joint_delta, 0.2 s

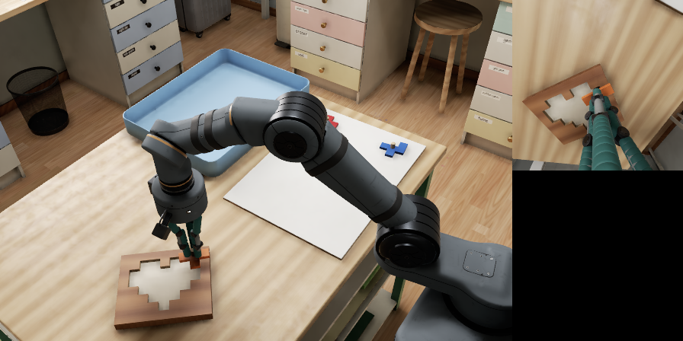R joints -12 -13 37 78 -22 77 30, 598 210 71, -1 -1 -100, -46 -89 1, 10. Torso joints 652. Camera 24 652 957, 48 -55 -68, -78 -62 -5

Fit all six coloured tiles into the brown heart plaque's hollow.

R478500516480504501546496
